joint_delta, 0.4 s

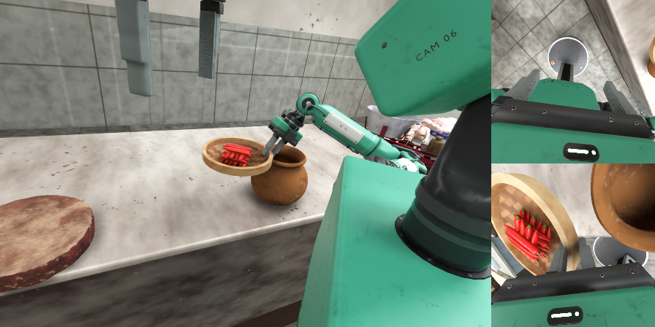R joints 121 118 -99 121 -75 86 -123, 355 -543 242, 40 33 -85, -66 -54 -52, 20. L joints 142 17 -84 93 -38 104 -94, 348 -9 573, 0 0 -100, 0 -100 0, 110. Torso joints 707. Camera 180 236 629, 27 -83 -48, -92 -37 12

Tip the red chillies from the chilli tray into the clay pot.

R501620592522526597459480 L499500500501499499500500 T501
